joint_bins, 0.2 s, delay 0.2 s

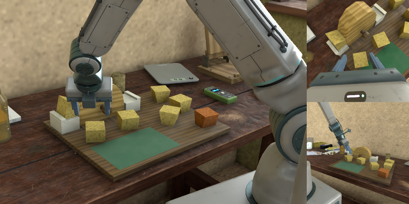R joints -51 35 -26 111 -34 24 89, 572 187 105, 47 -26 -85, -46 -89 1, 69. Torso joints 463. Camera -338 581 569, 77 -50 -40, -52 -85 5

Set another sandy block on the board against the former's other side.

127 128 127 130 126 124 128 161 128
